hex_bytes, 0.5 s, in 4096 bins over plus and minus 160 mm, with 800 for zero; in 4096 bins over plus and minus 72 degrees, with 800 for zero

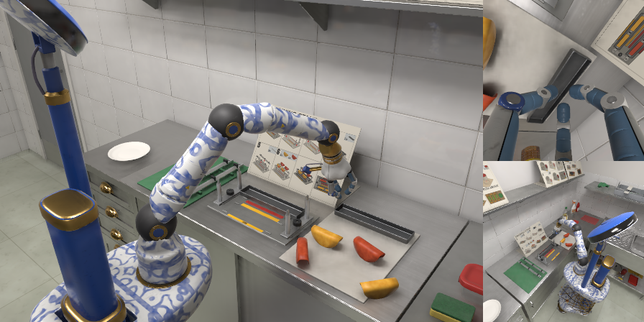R 297 780 1223, 27 94 20, 61 -33 72, 18, tips 0 -17 147, 15 8 147, -15 9 147. Base. Camera 1816, -2 47 88, 100 4 0

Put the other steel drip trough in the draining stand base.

42085CAFB7F37F17F6DFD800800800800800800800800800800800800
